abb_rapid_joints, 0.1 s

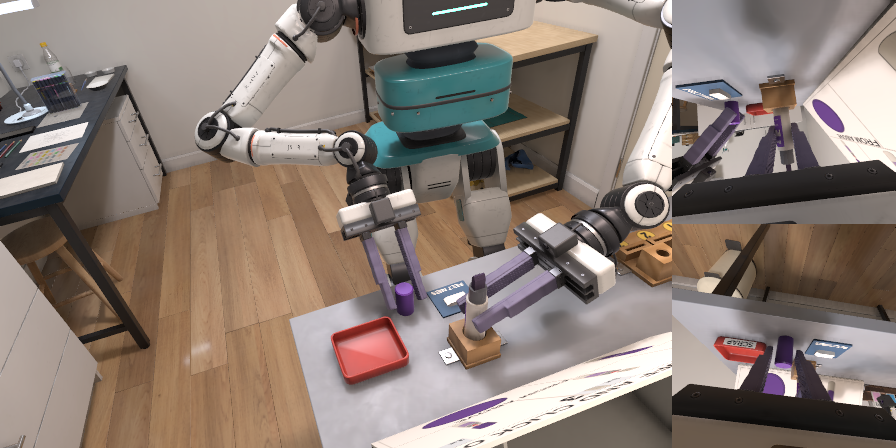R joints 22 54 -52 127 13 -64 57, 482 -201 33, 70 12 -71, -17 99 0, 41. L joints 84 10 -130 63 -133 -30 -136, 578 -126 81, 21 -92 -33, 97 22 0, 27. Torso joints 319. Base. Camera 947 -297 540, -81 1 -59, 12 98 -14
T_ROB_R: MoveAbsJ [21.9,53.8,-52.0,126.9,12.7,-64.3,57.0], vmax, fine, tool0;
T_ROB_R: g_MoveTo 41.2;
T_ROB_L: MoveAbsJ [84.3,10.1,-129.7,63.3,-133.0,-30.4,-135.5], vmax, fine, tool0;
T_ROB_L: g_MoveTo 26.5;
Set_torso [319.1];
Set_base [0.0,0.0,0.0];

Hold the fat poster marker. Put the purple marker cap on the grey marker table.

T_ROB_R: g_MoveTo 49.1;
T_ROB_L: g_MoveTo 0.0;
